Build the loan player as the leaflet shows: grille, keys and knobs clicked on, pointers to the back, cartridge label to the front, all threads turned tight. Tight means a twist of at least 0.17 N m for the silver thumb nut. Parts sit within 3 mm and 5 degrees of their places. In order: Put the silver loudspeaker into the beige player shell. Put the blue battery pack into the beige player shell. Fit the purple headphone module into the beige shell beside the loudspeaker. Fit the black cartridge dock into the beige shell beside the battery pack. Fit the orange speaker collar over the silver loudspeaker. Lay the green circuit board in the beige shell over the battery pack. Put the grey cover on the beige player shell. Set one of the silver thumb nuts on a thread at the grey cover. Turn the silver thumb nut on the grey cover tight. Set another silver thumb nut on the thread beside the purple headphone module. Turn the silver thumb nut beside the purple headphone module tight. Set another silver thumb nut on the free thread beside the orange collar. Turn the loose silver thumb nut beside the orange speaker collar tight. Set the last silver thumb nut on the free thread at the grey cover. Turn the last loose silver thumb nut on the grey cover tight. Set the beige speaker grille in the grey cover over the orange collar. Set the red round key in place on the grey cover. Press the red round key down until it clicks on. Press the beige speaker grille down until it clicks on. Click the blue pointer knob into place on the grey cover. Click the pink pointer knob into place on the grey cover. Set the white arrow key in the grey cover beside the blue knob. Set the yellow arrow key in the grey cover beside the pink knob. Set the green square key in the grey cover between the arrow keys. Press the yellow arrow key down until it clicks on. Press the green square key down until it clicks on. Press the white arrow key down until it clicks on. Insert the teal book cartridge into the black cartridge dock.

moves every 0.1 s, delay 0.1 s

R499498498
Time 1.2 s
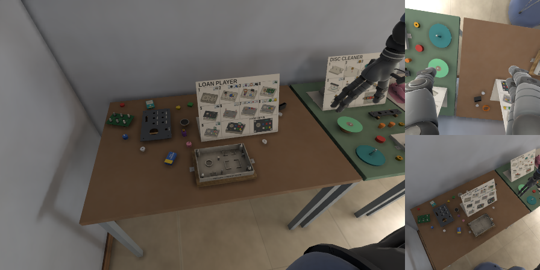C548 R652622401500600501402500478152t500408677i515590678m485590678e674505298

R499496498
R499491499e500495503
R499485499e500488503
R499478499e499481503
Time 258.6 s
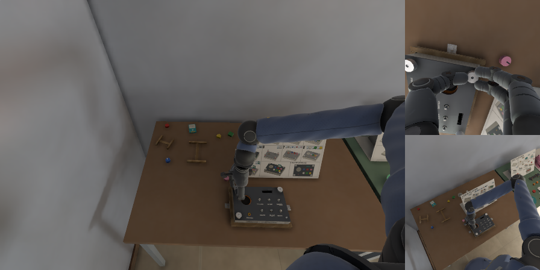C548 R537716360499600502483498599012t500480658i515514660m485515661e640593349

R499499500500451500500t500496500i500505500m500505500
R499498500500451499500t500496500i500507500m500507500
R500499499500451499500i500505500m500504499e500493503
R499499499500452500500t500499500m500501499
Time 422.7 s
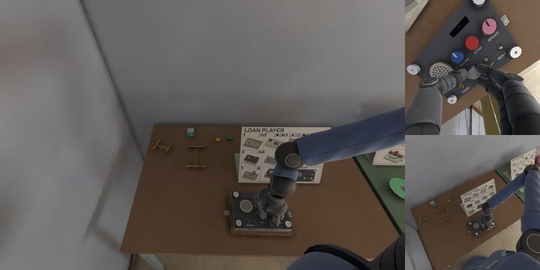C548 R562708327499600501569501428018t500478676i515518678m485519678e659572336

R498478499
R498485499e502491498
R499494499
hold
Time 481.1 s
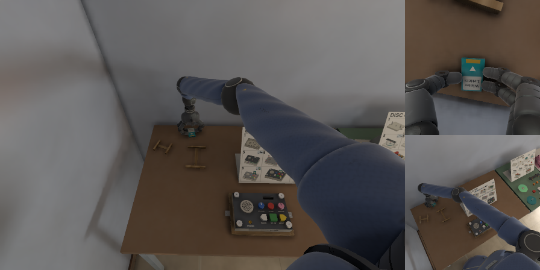C548 R480729463500600500401500484038t500469659i515529660m485529659e530595376

R500489497
R500486497
R501484498t500505498i500495498m500495498
R500488498
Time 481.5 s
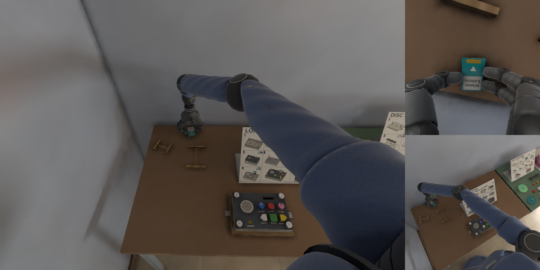C548 R480727462500600500401500484038t500469659i515529660m485530660e534593377

Rt500506498i500494498
hold
Rt500508497m500494498
R500498497
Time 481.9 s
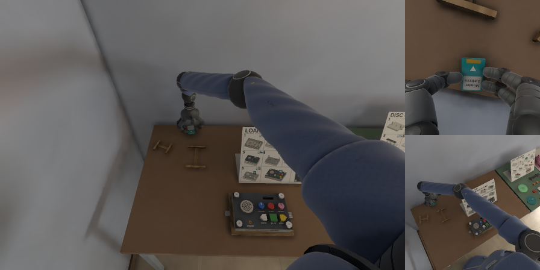C548 R480723463500600501401500484038t500469659i515529660m485529660e535591378

Ri500493498m500493498
R502496497
R504492496t500509496i500492497m500492497
R512489494
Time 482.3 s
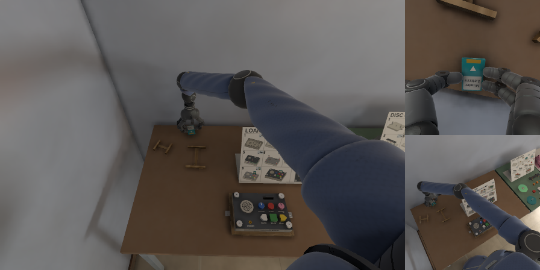C548 R480723462500600500401500484037t500469659i515529660m485529660e536591378

R523488489499500501500t500511496i500491497m500491497e533490506
R536490485e547489506
R545492482499500501500
R549497480498500501500t500512494i500490496m500490496
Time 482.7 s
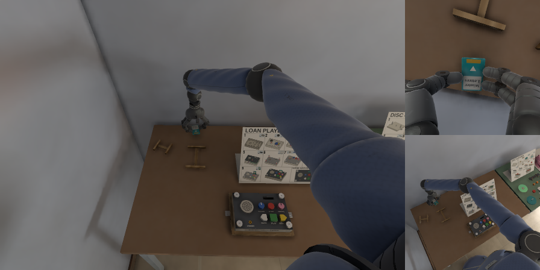C548 R489719459500600500401500484037t500469659i515529661m485529660e553585381

R550501480
R544505482
R535509485499500501500
R523510490
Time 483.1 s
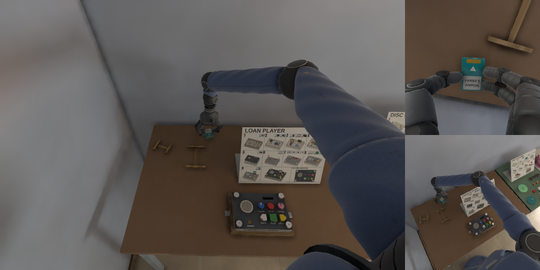C548 R509720452499600499401499484037t500469659i515529661m485529660e577584380

R512510495499500500500
R503506498
hold
hold
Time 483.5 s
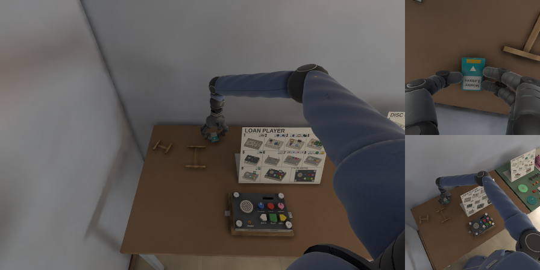C548 R515724449498600498401498484037t500469659i515529661m485529660e582586378

R500498498
hold
hold
R499498499
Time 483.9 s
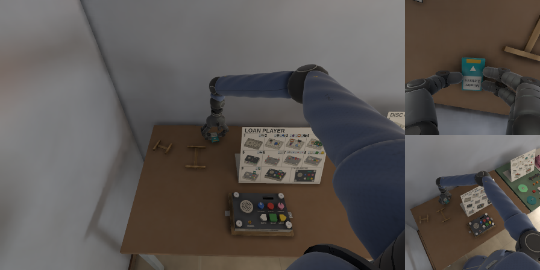C548 R516724449498600498401498484037t500469659i515529661m485529660e582586378

R498498500
R498498501
hold
hold
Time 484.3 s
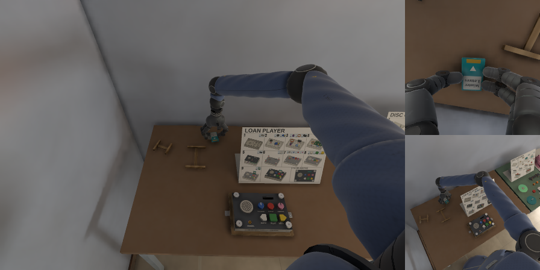C548 R515724450498600498401498484037t500469659i515529661m485529660e581586378

R499499498
R499501498
R499504498
R499506499
R499506499
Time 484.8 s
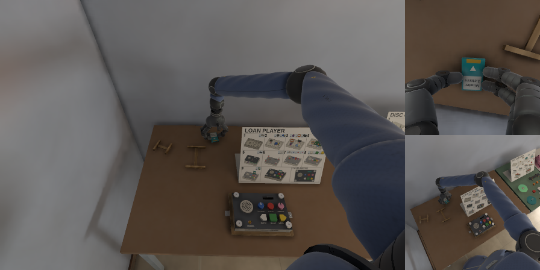C548 R515725450498600498401498484037t500469659i515529661m485529660e581587378

R499505499
R500504498
R500504498e492503500
R500504499
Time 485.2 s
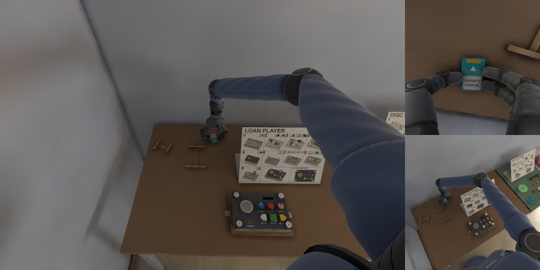C548 R515729450498600498401498484037t500469659i515529661m485529660e580589378

hold
hold
Rt500509496i500492497m500492497
Rt500503499i500497499m500497499
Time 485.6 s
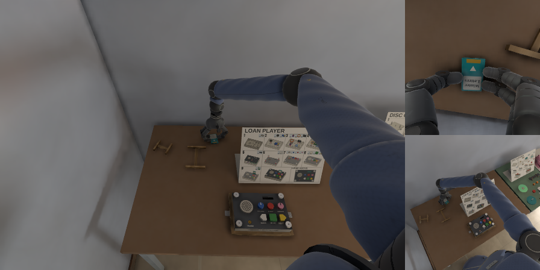C548 R515729450498600498401498484038t500469659i515529660m485529660e579589379

Rt500499500i500501500m500501500
Rt500498500i500502500m500502500
R500500498t500496500i500504500m500504500
R500498498m500504501
R500494498i500503501
R499490498i500502500
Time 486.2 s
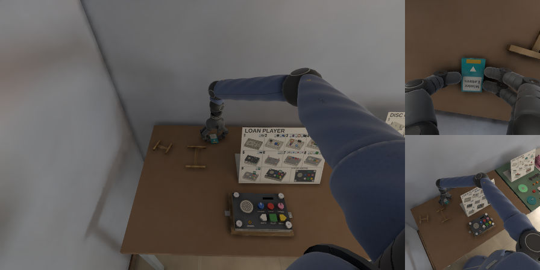C548 R515730450498600498401498484044t500466659i515532660m485533659e579589378

R499487498i500501500
R500485498
R500479499
R499476499
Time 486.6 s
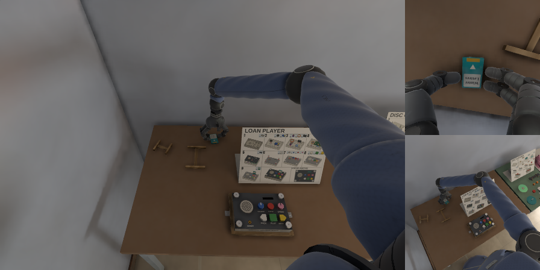C548 R515725450498600499401498484046t500465659i515534660m485534660e581586378

R499482499
hold
R500498499
hold
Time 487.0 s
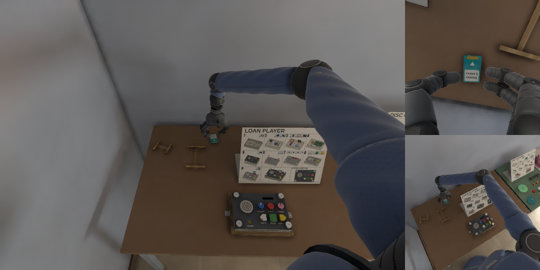C548 R515719450498600499401498484046t500465659i515534660m485534660e583583379

R499498499
hold
R499498498500498500500
R500498499500493500500
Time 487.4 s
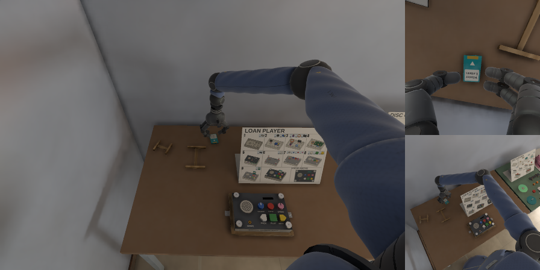C548 R515719450498600498401498484046t500465659i515534660m485534660e583583379

R500497499501484500500
R499496500501474501500
R499495501501464501500e488487506
R499495503501455501500
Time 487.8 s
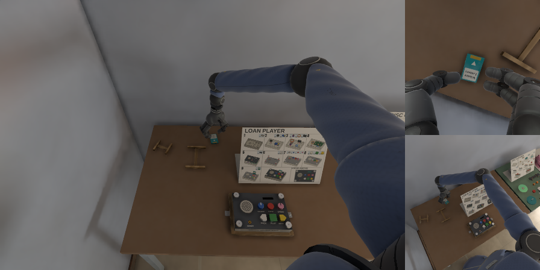C548 R515718450498600498410497456046t500465659i515534660m485534660e583581379

R498495503501450501500
R498496503502448501500
R498496504502448500500
R499497504502449500500e480484505
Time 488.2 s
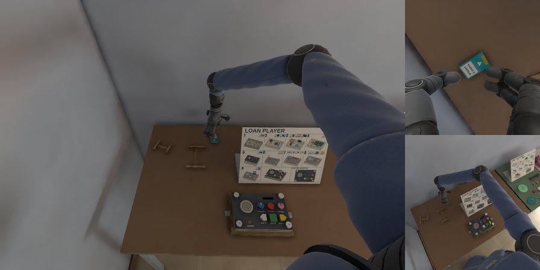C548 R515717452498600499454498411046t500465659i515534660m485534660e578573381

R498496504501449501500e479484505
R499497503501449500500e479486504
R499497503501448500500
R498497504501448500500
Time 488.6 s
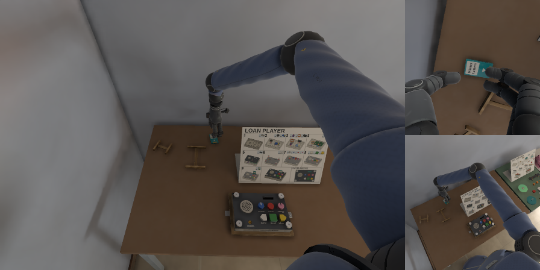C548 R514717454499600500537500407046t500465659i515534660m485534660e571564383

R499498504501449500500
R498498504501449500500e474488502
R499498503501449500500e475490502
R499497504501451500500
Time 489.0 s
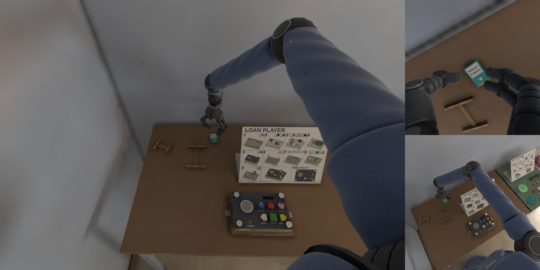C548 R514717456500600500586500449046t500465659i515534660m485534660e563556385

R499497504501456501500e495507501
R499503501501463500500e503518499
R500501500501472500500e507518499
R499499499500482500500e504516499
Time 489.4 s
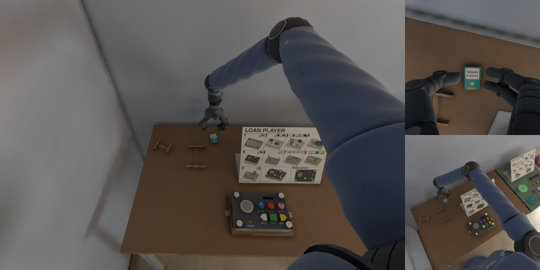C548 R514718458500600501598500517046t500465659i515534660m485534660e560556385

R499500499500490500500
R499498499
hold
hold
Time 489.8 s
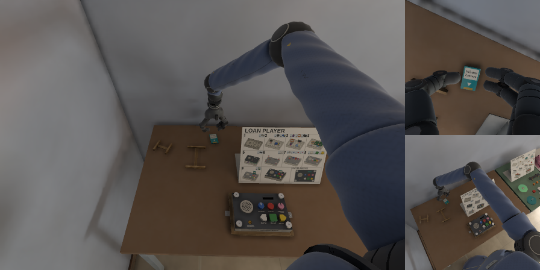C548 R514718458499600501595500530046t500465659i515534660m485534660e562559385

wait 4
R500498499
hold
hold
hold
R499502499e498515500
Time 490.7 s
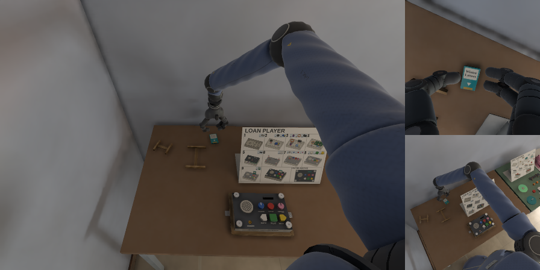C548 R514718458499600501595500530046t500465659i515534660m485534660e562559385

R498506499e499519498
R498509498e498523499
R498509498e498521498
R499512499e497526498
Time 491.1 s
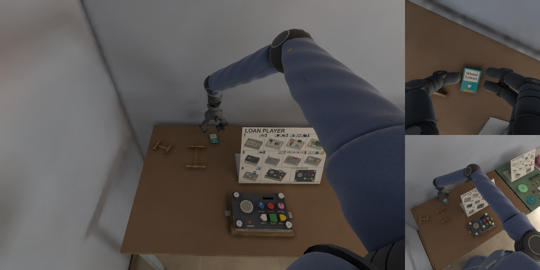C548 R513720458499600501595500530046t500465659i515534660m485534660e563563384

R500515498e498529497
R500514498e497527497
R500512498e495522497
R499508499e495519497
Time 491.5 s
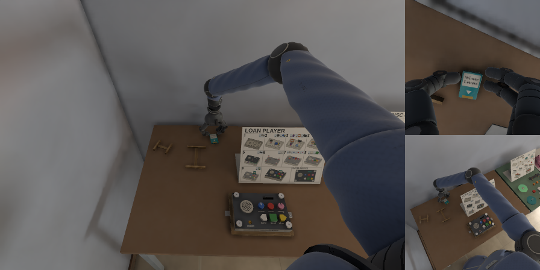C548 R513727458499600501595500530046t500465659i515534660m485534660e564572383

R499506498e496516497
Re495512499
hold
hold
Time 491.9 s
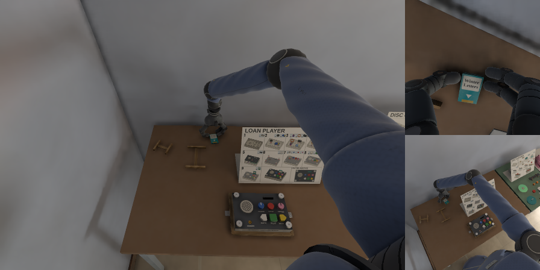C548 R513730458499600501595500530046t500465659i515534660m485534660e564576383

hold
Rt500507500i500491500m500492500
Rt500510500i500488500m500488500
Rt500512500i500488500m500488500
Rt500502499i500501499m500499499
R500499499t500502497m500498497
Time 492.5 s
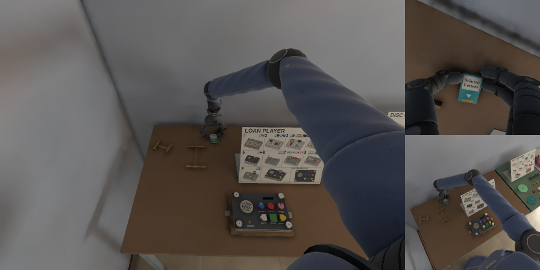C548 R513730458499600501595500530034t500470660i515524660m485530662e564576383

R500497499e498509499
R500493499t500505498i500499499m500495498e501508499
R500491498e502506499
R499488498t500505499i500497500m500494499e502502499
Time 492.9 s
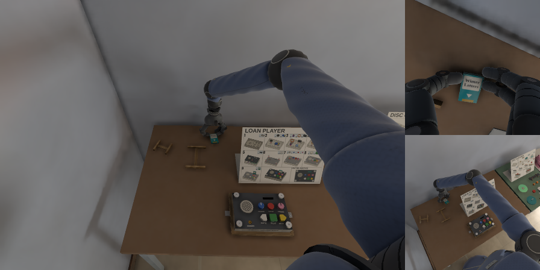C548 R513729458499600501595500530036t500470658i515528660m485530660e566577382

R499484498t500505498i500498500m500493498
R499485499t500505498i500498500m500492498
Rt500506498m500491497
hold
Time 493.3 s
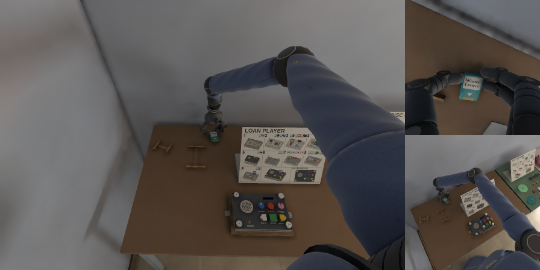C548 R513724458499600501595500530034t500471659i515524659m485531661e568574383

Rt500507497i500498499
R500498498m500490496
hold
Rt500508496i500498499m500489495
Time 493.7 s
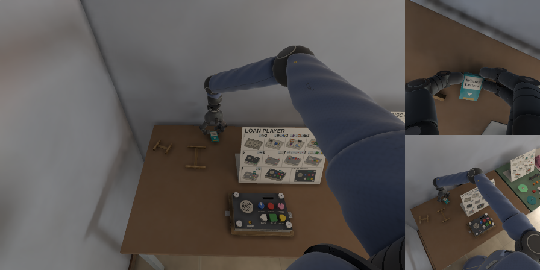C548 R513724458499600501595500530033t500471659i515523658m485531661e568574383

hold
R499498498t500509496i500498499m500487495
R499497494500503500500
R499496489500507500500
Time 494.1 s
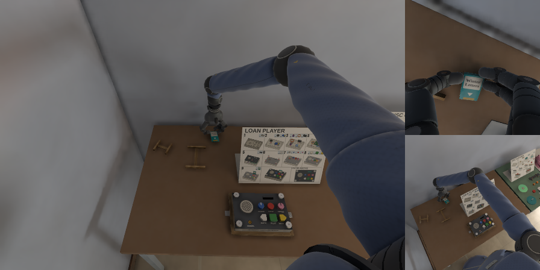C548 R513723457499600501596500530032t500472659i515521657m485532661e568574383

R499495482500512500500t500510496i500498500m500485495
R498494477500517500500
R496492471499522500500t500511495i500498500m500484494
R494491467499525500500
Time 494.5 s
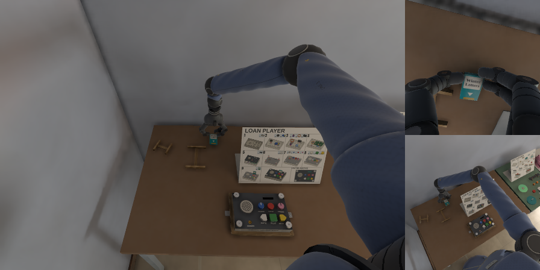C548 R513722451499600501599501513030t500472659i515519657m485532662e575573382

R493490465499526500500
R492490465499527500500
R490489466499527500500
R488489467499526500500
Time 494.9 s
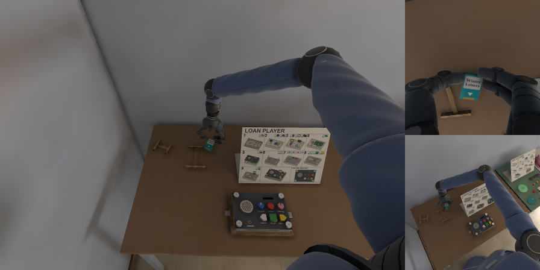C548 R510718436499600501596501471030t500473659i515518657m485532662e586573380

R487488468497525505500
R487487468495524511500
R488486469492524516500
R488486470490525520500
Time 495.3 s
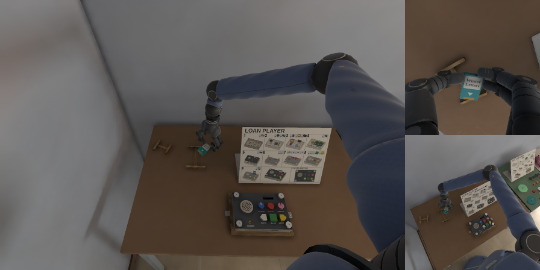C548 R505713423489599499578508438030t500473659i515518657m485532662e597576376

R488486470488526521500e552520474
R489485470486526521500
R489483471485527521500
R492484470484528521500
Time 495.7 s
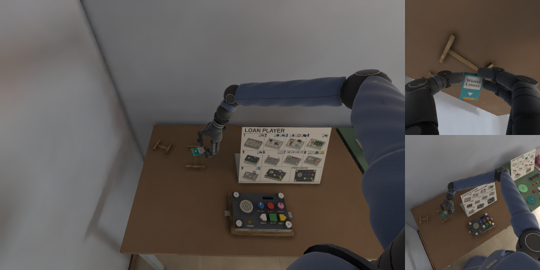C548 R498706411459591492545512412030t500473659i515518657m485532662e617584366

R497484468482529520500m500483492
R503484467480530520500
R509486467479531520500
R514488468479530520500e551517445
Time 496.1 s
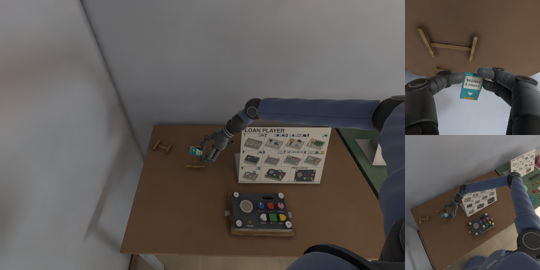C548 R497700399436577493508497400030t500473659i515518657m485532662e638594349

R518490470478530520500e547512446
R522492473478529520500e543505448
R524495474478528519500e538504450
R525496476478528519500e533504452
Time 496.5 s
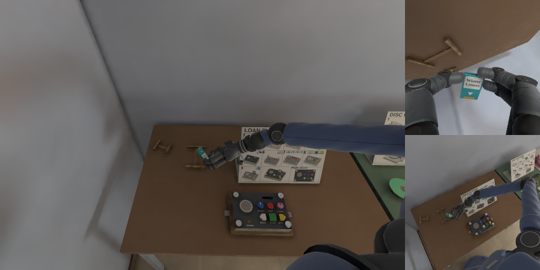C548 R504695387416554506467458415030t500473659i515518657m485532662e657599328

R525498476477527519500
R526498477477527520500
R527498478477527520500
R528499478477527520500
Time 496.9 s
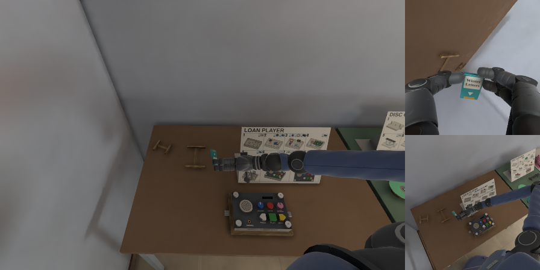C548 R515694378410536525456424452030t500473659i515518657m485532662e669599310

R529500479477528521500
R528501479477529523500
R529501479478529524500
R529501479479528524500
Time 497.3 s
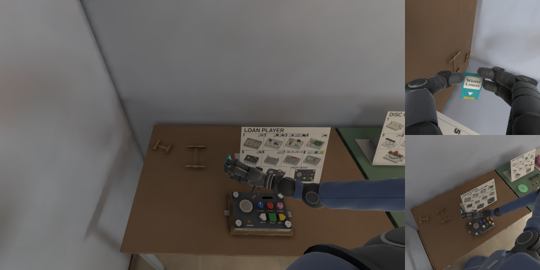C548 R526693372415524547469405494030t500473659i515518657m485532662e676601296

R530501479479528525500e501517477
R529501480481528526500
R529502481482528526500
R528502481484528527500
